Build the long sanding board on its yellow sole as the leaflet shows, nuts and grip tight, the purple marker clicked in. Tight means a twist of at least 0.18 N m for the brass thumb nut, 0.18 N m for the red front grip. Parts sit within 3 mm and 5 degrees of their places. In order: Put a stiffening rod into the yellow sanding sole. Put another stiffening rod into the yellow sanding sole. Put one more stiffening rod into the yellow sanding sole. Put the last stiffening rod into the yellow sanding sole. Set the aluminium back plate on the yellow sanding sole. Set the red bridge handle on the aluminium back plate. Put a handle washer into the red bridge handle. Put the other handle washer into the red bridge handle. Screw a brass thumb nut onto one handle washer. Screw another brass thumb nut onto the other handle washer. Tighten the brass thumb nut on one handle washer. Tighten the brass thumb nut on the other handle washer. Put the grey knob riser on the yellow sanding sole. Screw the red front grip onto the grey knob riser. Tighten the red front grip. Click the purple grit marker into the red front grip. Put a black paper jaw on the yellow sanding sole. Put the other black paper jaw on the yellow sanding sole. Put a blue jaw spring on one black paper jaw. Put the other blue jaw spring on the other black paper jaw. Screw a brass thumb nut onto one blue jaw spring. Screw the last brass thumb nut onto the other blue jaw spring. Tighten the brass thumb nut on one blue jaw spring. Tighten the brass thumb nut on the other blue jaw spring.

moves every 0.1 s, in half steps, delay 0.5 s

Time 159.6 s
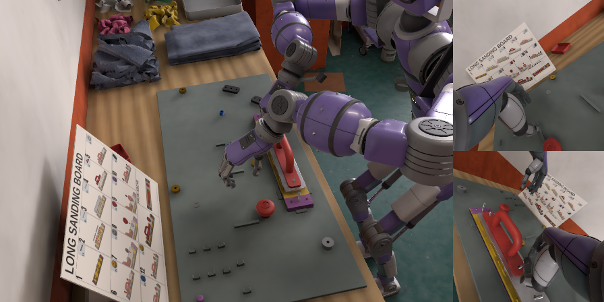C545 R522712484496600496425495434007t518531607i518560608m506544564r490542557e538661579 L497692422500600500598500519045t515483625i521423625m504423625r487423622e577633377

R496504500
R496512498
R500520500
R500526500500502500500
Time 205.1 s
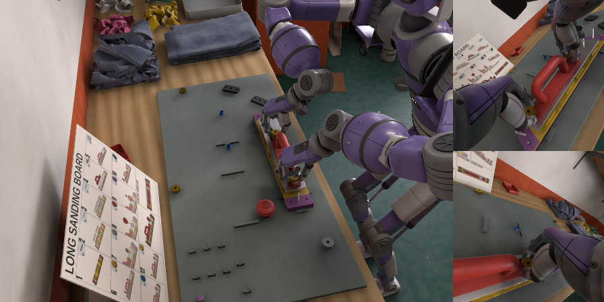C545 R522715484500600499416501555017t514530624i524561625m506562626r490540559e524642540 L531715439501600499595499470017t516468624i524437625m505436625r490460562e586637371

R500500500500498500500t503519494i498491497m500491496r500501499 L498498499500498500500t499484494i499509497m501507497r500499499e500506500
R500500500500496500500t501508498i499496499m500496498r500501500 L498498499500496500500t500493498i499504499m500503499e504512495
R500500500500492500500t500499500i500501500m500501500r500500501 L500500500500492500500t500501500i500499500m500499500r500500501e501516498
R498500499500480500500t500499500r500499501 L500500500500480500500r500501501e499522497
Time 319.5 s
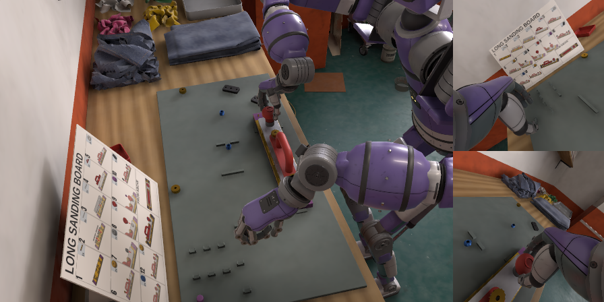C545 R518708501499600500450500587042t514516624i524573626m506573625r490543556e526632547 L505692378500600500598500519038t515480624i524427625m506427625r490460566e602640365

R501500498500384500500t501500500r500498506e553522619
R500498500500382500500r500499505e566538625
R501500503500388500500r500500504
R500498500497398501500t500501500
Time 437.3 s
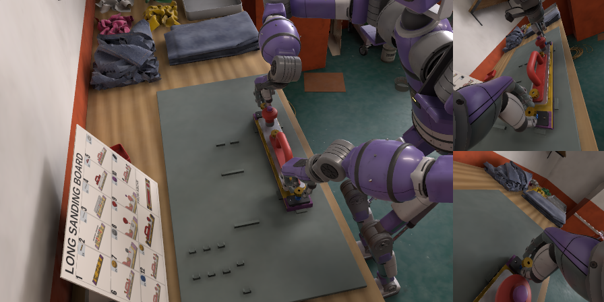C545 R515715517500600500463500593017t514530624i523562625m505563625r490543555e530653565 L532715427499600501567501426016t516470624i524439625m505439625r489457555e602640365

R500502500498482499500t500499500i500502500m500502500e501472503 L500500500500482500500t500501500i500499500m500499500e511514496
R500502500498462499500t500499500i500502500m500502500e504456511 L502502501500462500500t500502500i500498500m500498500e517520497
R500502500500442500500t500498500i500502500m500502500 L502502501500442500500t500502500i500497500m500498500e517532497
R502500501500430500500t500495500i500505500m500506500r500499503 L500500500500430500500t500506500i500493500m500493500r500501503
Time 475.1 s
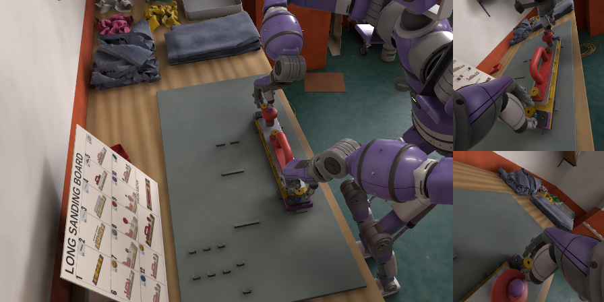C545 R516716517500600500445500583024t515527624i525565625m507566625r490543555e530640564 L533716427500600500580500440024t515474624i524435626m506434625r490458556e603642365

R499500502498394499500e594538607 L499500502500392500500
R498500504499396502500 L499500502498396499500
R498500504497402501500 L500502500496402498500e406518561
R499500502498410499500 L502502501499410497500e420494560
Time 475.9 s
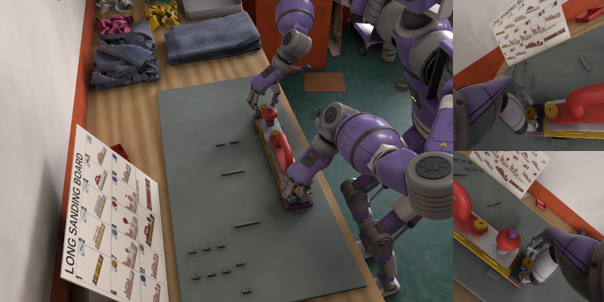C545 R516716517500600501407501464033t515523624i524571625m507571625r490540566e552643596 L532715427499600501576500565033t515477624i524429625m506429625r490459566e580652374

R498498499497474501500 L500498500500472500500
R500500500 L500500500
R503500499500498500500
R500500500
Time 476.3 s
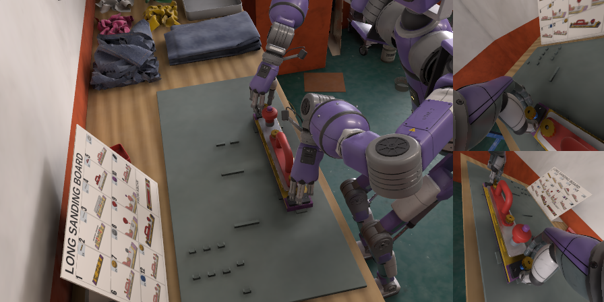C545 R516716517500600501443501418033t515523624i524571625m507571625r490540566e558640600 L532716427500600500526500597033t515477624i524429625m506429625r490459566e566648385

hold
hold
Rt500504501i500495500m499494500 Lt500496500i500504500m500505500
Re503510503 Le499490502
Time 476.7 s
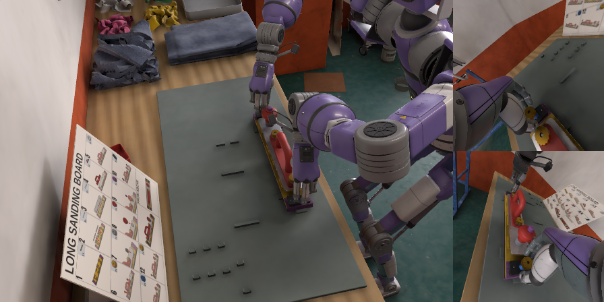C545 R516716517500600500463500407033t515523624i523571625m507571625r490540566e558639600 L532715427500600500502500600033t515477624i524429625m506429625r490459566e562644389

R500500500500502500500i500495500m500494500 L501500498500502500500t500496500i500505500m500505500e498480504
Rt500505500i500495500m500494500 Lt500497500i500505500m500505500e498482505
R500500500500502500500t500506500i500495500m500495500e503510503 L500500500500502500500t500497500m500505500
R500500500500504500500t500506500i500495500m500499500e505512504 L500500500500504500500t500501500i500505500m500505500e499502502
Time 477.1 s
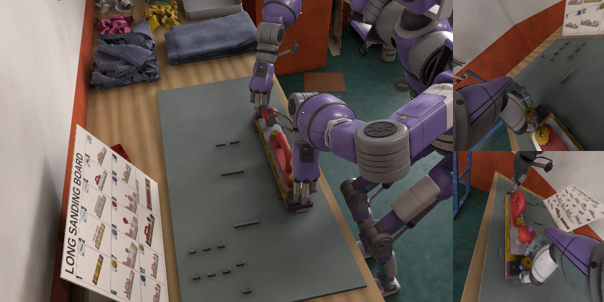C545 R516716517500600500463500407033t515523624i523571625m507571625r490540566e558639599 L532716427500600500503500600033t515477624i524430625m506429625r490459566e562644389

R502500501500510500500t500504498i500498499m500497498e506512505 L500500500500510500500i500505500m500501500e503494499
R502500501500518500500t502513496i499495498m500493497r500500498e507512503 L500498500500518500500i500503500
R502502501501538498500t503520493i498491497m499488495r500500497 L499500502500540500500t500491499i499503499m500505498r500500499
R502502501501560498500t503522493i498490497m499488495 L502502501500560500500t501485497i498505498m499508497r500500497
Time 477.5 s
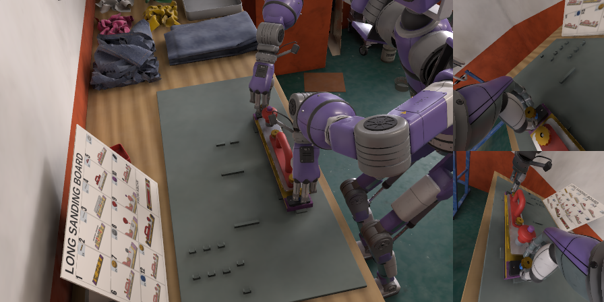C545 R516716517500600500462500407022t515528625i524565626m506564626r490540566e558641600 L532716427500600500504500600022t515473624i524436625m506436625r490459566e562641390

R502500501502574501500i499490497m499488495r500500497e502528501 L502500501500572500500
R501500498501584503500t503520493i499489496m500488495r500500497 L502500501500582500500t500486496i499507498m500508497r500500497
R500500500499592502500 L500500500500592500500t499484495i499509497m500508496r500500497
R501500498499600502500r500500497e438508454 L500500500500598500500t499482494i498510496m500509496
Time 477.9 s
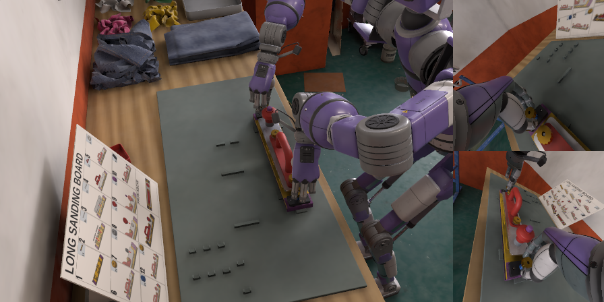C545 R516716517500600500453500412019t514530624i524563625m506563626r490540565e559643601 L532716427500600500514500599021t515474624i525439626m506437626r490459566e562640389

R499500497500602500500 L502500501502600501500t499481493i498510496m500510495r500500497
R499500497500608500500 L502500501503606499500t499481494m500510496r499500497e620532434
R499500497502608501500i498490497r500501498 L502500501502606501500e618540444
R499500497503598499500 L503500499502598501500r500499497
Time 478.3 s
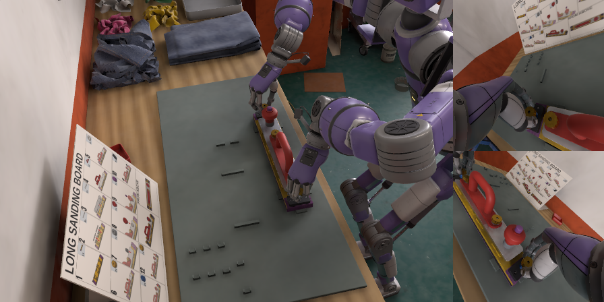C545 R516716517500600500413501450017t515531624i524563625m506563625r490540561e559648601 L532716427500600500565500576017t517471624i524438625m506438625r490459563e569638383

R499500497503590499500e443502417 L503500499500592500500
R501500498503582499500i498491497r500501498e453476426 L503500499503582499500
R501500498503572499500e464462435 L501500498503570499500m499511495r500499499
R498500499503564499500e474462446 L501500498503562499500e498486505
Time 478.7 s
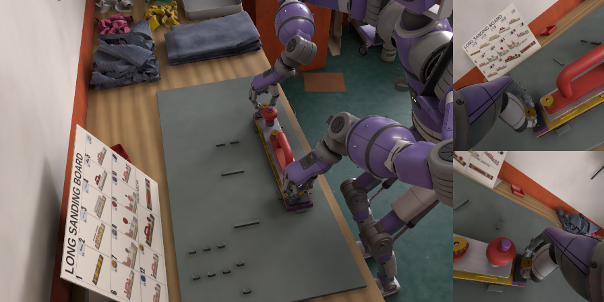C545 R516716517500600499402500522017t515530624i524562625m506562625r490540559e545651588 L532716427501600500599499513017t516470624i524439625m506438625r490459559e589640370

R498500499501558498500e480464453 L500500500502556501500e492502498
R499500497501538498500 L500500500503536499500
R501500498500516500500 L498500499501514498500
R500500500
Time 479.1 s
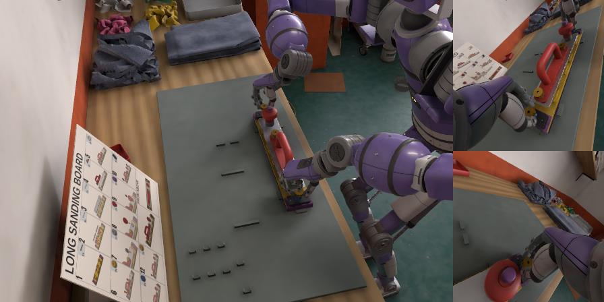C545 R516716517500600499435500576017t515530624i524562625m506562625r490542557e533651572 L532716427500600499587499450017t515470624i524438625m506438626r490458556e602640365

Lt499485495i499508497m500509496r500499500
Rt502516496i498493498m500492497r500501500 Lt499491498i499505499m500506498
Rt501505499i499498499m500497499e499490493 Lt500497499i500502499m500502499r499500500
R498500499501496498500t500499500i500501500m500501500r500499500 L501500498500498500500t500501500i500499500m500499500r500501500e506510496
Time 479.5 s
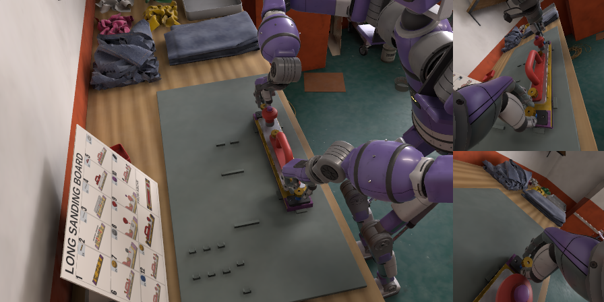C545 R516716517500600500463500593017t515530624i524562625m506563625r490542556e529645563 L532716427500600500566500425017t515470624i524439625m506438625r490457556e601639366

R499500497500492500500t500499500m500501500r500499500e499480493 L501500498500492500500t500501500i500499500m500499500e507516494
R501500498500482500500t500499500i500502500m500502500e502478501 L501500498500482500500t500501500i500498500m500498500e509512495
R500500500500462500500t500498500i500502500m500502500 L502500501500462500500t500502500i499498500m500498500
R500500500500444500500t500495500i500506500m500506500r500500502 L502502501500444500500t500505500i499494500m500493500r500500502
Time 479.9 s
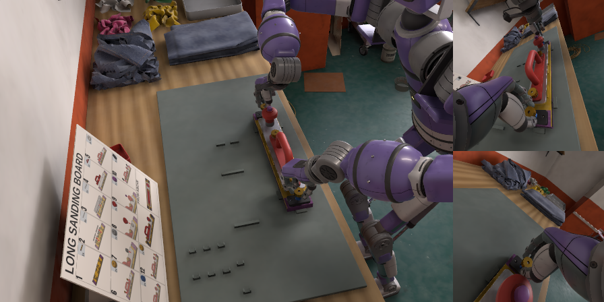C545 R516716517500600500464500593017t515530624i524562625m506562625r490543556e529645563 L532716427500600500566500425017t515471624i524438625m506438625r490457556e601639366

R502500501500434500500m500507499r500499505 L500502500500434500500i499493500m500493499r500501505
R502498501500424500500m500505499r500499505 L500500500500424500500t499503500i500494500r500501505e497546501
R499500502500414500500r500499506 L497498501500412500500i500498500m500498500r500501505
R499500502500406500500r500499505 L498498499499404502500r500501505
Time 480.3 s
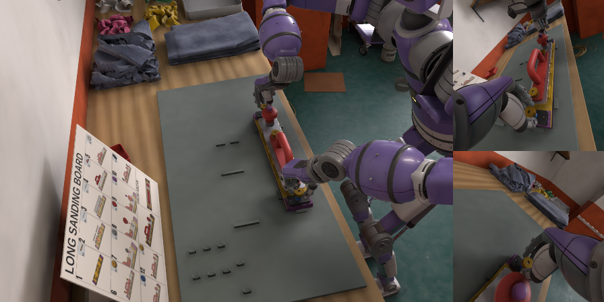C545 R516716517500600500455500589022t515528624i524565625m506565626r490542556e529641562 L532716427500600500573500432022t516473624i524436625m506435626r490458556e602641365

R502500501498400499500r500499505e571516600 L497496503499400502500r500501505e417514528
R502500501498394499500r500500503e589534609 L499500502500394500500m501501500
R501500503499394502500 L499500502500392500500
R498498504499398502500 L499502502498396499500e397518561
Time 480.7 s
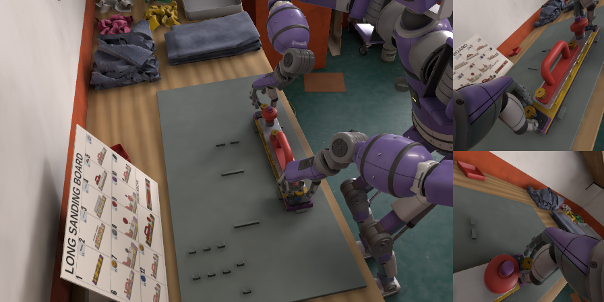C545 R516716517500600500416500554032t514524624i524570625m506571625r490541560e532639570 L533716427501600500597499477033t515477624i523429625m506428625r490459561e603646365

R498498504498404499500 L500502500496404498500e408504561
R499500502498412499500 L500500500497412497500e422484559
R499500502496426498500 L502500501499424497500e439468551
R497498501498434499500e504488502 L500500500499432497500e451458546
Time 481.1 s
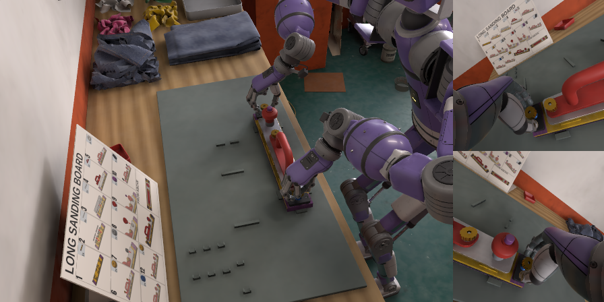C545 R516716517501600501401501484033t514523624i524570625m506572625r490540566e545641589 L532715427500600501588500548033t515477624i523429625m506429625r490460566e589651370

R497498501498442499500e499502497 L500500500499440497500e463464538
R498498499498460499500 L500498500498458499500e474472528
R498500499498480499500
hold
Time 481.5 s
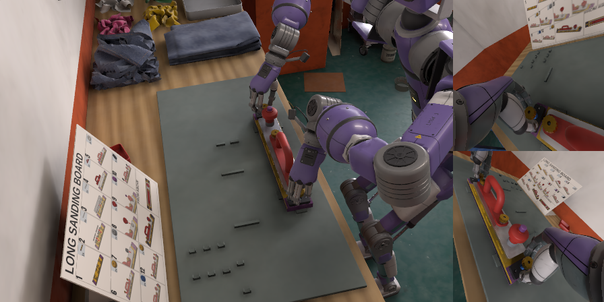C545 R516716517500600501433501426033t514523624i524570625m506572625r490540566e558641600 L532715427499600501538500592033t515477624i523429625m507429625r490460566e570652381

L500498500
Rt501502500i500499500 Lt500499500i500501500m500502500
Rt501505500i500496500m500496500 Lt500496500i500504500m500505500
Le499490502
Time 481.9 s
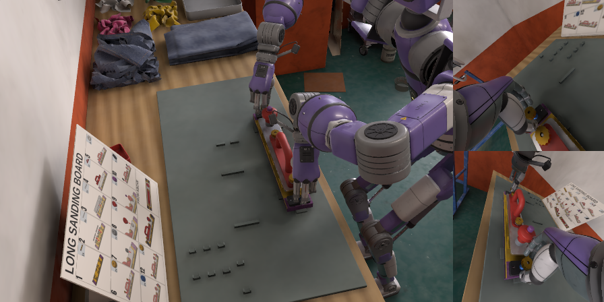C545 R516716517500600500462500407033t514523624i524570625m506572625r490540566e558640600 L532716427500600500503500600033t515477624i523429625m507429625r490460566e562645389

R502500501502502501500t500504500i500496500e503506503 Lt500496500i500504500m500505500
Rt500504500i500496500m500496500e503514503 Lt500496500i500504500m500505500e499484502
R500500500500502500500t500504500i500496500 L500500500500502500500i500504500m500505500
Rt500504500i500496500m500496501 L498498499500504500500t500501500i500504500m500505500
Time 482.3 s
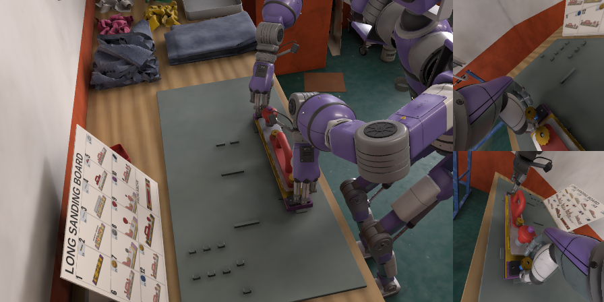C545 R516716517501600500463500407031t515524624i524570625m506571625r490540566e558641600 L532715427500600500503500600032t515477624i523430625m507430625r490460566e562644389

R500502500500508500500t500499500i499500500m500496501 L500502500501508498500i500504500m500500499
R500502500500516500500t500503499i500499500m501500500e510512507 L500500500500516500500t500497499i500501500m499502499
R501502503500536500500t501511497i499495499m500497498r500500499 L500500500500536500500t501488497i499504498m499506497r500500498
R501502503500558500500t501518495i499492498m500495497r500500497 L500500500500556500500t501480494i499507497m499510496r500500497e521480479
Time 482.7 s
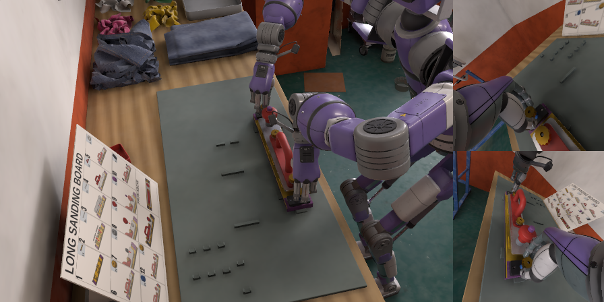C545 R516716517500600500463501407022t515529624i524565625m506566625r490540566e558642600 L532715427500600500503500600022t515473624i523435625m507436625r490460566e562643390

R501500498500570500500t502518495i498491497m499492497 L502500501500570500500t501484496m500508497
R501500498500582500500t502515496r500500497 L500500500500582500500r500500497
R498500499500592500500t503517494i498489496m500491496r500500497 L500500500500590500500t499483495i499508498m500508497r500500497
R496500498500600500500t504519493i498488496m500490496e439502455 L500500500502598501500t499480494i498509497m500510496
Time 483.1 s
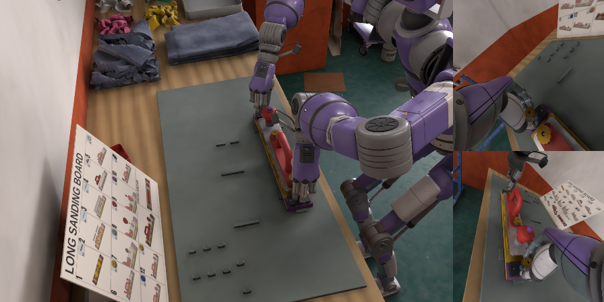C545 R516716517500600500454500411021t515529625i524564626m506565626r490540566e559643601 L532715427500600500513500599021t515473624i524437626m506437625r490460566e562641389

R496500498502604501500r500500497 L499500502502602501500r500500497
R498500499501606503500r500501497 L500500500502606501500
R498500499501608503500t503520493m500492497e417514412 L502500501500606500500i499509497r500499497e621548437
R498500499500600500500r500501497 L502500501500600500500
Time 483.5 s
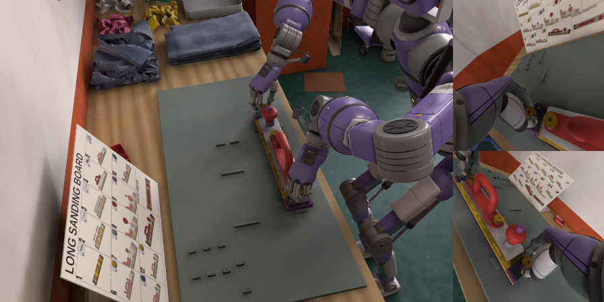C545 R516716517501600500416501446017t514532624i524564625m506565625r490540563e559647601 L532716427500600500562500579017t517471624i524438625m506438625r490460562e568638383

R498500499503590499500e446512420 L501502498503590499500
R497500501503584499500e455494429 L502502501503582499500r500499498
R498500499503574499500r500501499e463472432 L502502501502572501500
R500500500501568498500e472462441 L501500498502566501500
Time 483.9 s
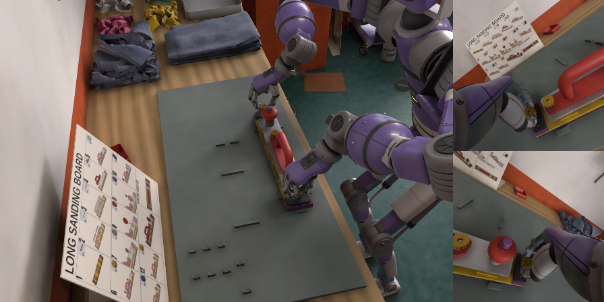C545 R516716517500600499402500519017t515531624i523563625m506564625r490541559e545649589 L532716427500600500599500515017t516470624i523438625m506438625r490460559e587637371

R499500502501560498500e481462456 L500500500500560500500e490498502
R499500502501542498500 L500500500500542500500
R500500500500518500500e496490489
Rt504519494i499490497r500501500 L500500500500504500500
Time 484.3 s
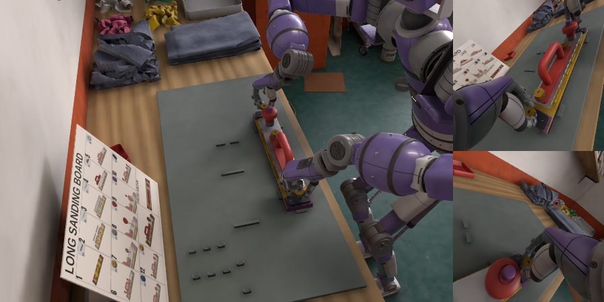C545 R516716517499600499433500574017t515531624i523563625m506564625r490542557e533651572 L532716427500600499588499453017t515470624i524438625m506438625r490458557e602641365

Rt503514496i499493498m500495498
R499500502501500498500
Rt503514496
Rt503512497 Lt500484495i499508498m499509496r500499500
